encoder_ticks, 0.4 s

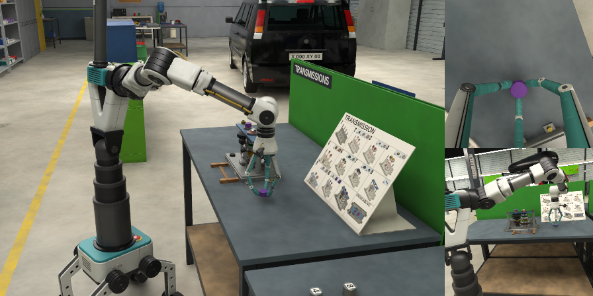R joints 51 120 -83 79 -61 64 43, 182 -772 32, 0 0 -100, 0 100 0, 29, tips 0 -21 198, 18 10 199, -18 10 199. Torso joints 285. Base. Camera -876 -1722 665, 64 70 -32, 74 -67 0
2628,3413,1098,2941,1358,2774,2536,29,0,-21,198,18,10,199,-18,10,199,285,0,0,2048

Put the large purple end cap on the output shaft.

2579,3474,1277,3038,1340,2877,2649,14,0,-10,195,2,2,193,-2,1,193,284,0,0,2048
